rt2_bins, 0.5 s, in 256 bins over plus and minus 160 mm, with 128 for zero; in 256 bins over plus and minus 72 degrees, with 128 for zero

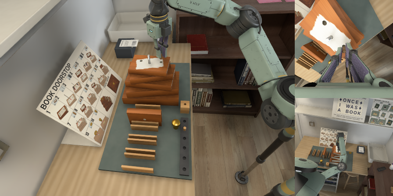R 719 -48 1107, 1 0 -100, -38 -93 0, 9. Base. Camera 424 522 1570, 37 -53 -76, -88 -47 -10

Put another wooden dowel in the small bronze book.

0 128 128 125 128 128 127 255 128 128 128
